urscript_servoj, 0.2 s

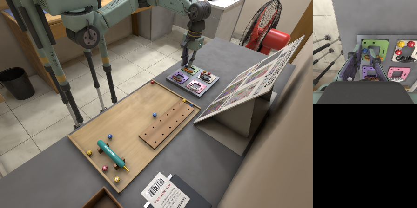R joints -95 106 86 101 -107 -93 -100, 580 342 42, -4 -1 -100, 100 7 -4, 20. Torso joints 571. Base. Camera 996 -302 520, -48 50 -72, 70 72 3
servoj([-1.6648, 1.8572, 1.5031, 1.7558, -1.8749, -1.6239, -1.7455])
rq_move(212)
set_torso([0.571])
set_base([0.000, 0.000, 0.0000])

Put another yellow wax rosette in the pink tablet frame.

servoj([-1.6643, 1.8649, 1.4905, 1.7484, -1.8844, -1.6365, -1.7428])
